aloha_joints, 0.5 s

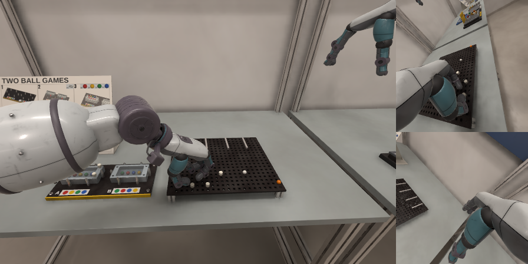R joints 55 89 18 94 89 -90 4, 602 -676 1138, 0 0 -100, 100 0 0, 119, tips 21 -14 152, 30 130 154, 6 130 155. L joints 123 25 -87 110 86 -55 3, 621 -171 851, 0 0 -100, -14 99 0, 7, tips 24 -39 134, 26 -77 135, 9 -54 92. Torso joints 276. Base. Head -23 31. Camera 262 -35 1248, 79 -34 -52, -39 -92 0
[2.146, 0.439, -1.525, 1.913, 1.502, -0.960, 0.047, 0.05, 0.024, -0.039, 0.134, 0.026, -0.077, 0.135, 0.009, -0.054, 0.092, 0.963, 1.548, 0.316, 1.644, 1.546, -1.569, 0.065, 1.00, 0.021, -0.014, 0.152, 0.030, 0.130, 0.154, 0.006, 0.130, 0.155, 0.276, 0.000, 0.000, 0.000, -0.405, 0.543]

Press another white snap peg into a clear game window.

[2.136, 0.442, -1.545, 1.912, 1.487, -0.940, 0.044, 0.06, 0.024, -0.038, 0.133, 0.026, -0.076, 0.135, 0.009, -0.054, 0.093, 0.963, 1.547, 0.316, 1.645, 1.546, -1.570, 0.065, 1.00, 0.021, -0.014, 0.152, 0.030, 0.130, 0.154, 0.006, 0.130, 0.155, 0.276, 0.000, 0.000, 0.000, -0.405, 0.544]
